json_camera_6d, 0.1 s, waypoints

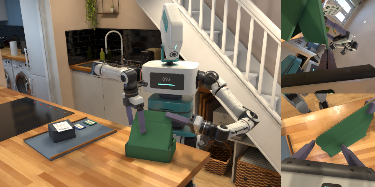R -19 161 1313, 14 93 35, 50 24 -83, 107. L 135 106 1286, -87 -28 40, -24 -45 -86, 2. Base. Camera 1608, -2 -95 -30
{"right": {"position": [-0.019, 0.161, 1.313], "rotation": [0.855, -0.288, 0.431, 0.501, 0.242, -0.831], "gripper": 0.107}, "left": {"position": [0.135, 0.106, 1.286], "rotation": [-0.426, 0.844, -0.326, -0.245, -0.455, -0.856], "gripper": 0.002}, "base": [0.000, 0.000, 0.000]}

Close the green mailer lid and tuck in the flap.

{"right": {"position": [-0.019, 0.163, 1.313], "rotation": [0.852, -0.284, 0.439, 0.507, 0.243, -0.827], "gripper": 0.107}, "left": {"position": [0.136, 0.109, 1.291], "rotation": [-0.455, 0.783, -0.424, -0.218, -0.559, -0.800], "gripper": 0.000}, "base": [0.000, 0.000, 0.000]}
